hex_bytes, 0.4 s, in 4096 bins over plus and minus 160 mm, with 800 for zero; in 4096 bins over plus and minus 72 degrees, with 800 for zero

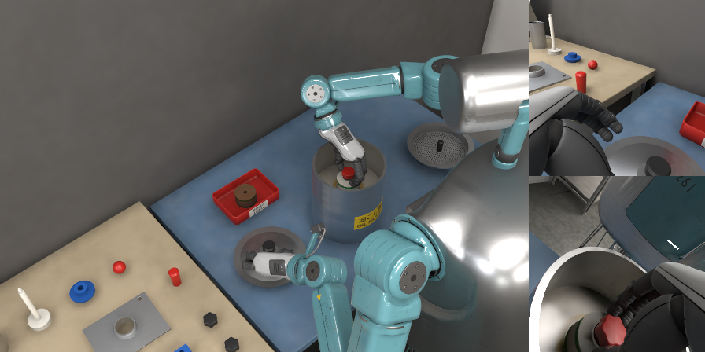R 133 1110 1001, 0 100 -1, 59 -1 -81, 38, tips 15 20 125, 21 73 126, 4 73 125. L -63 1191 829, -7 71 70, 100 0 10, 65, tips 15 -7 124, 21 -86 125, 4 -86 125. Base. Camera 1283, -5 74 67, 100 6 0

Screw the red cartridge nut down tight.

8017FF7F480A8003519B0800800800800800800800800800800800800800800800546800800800800800800800800800800800800
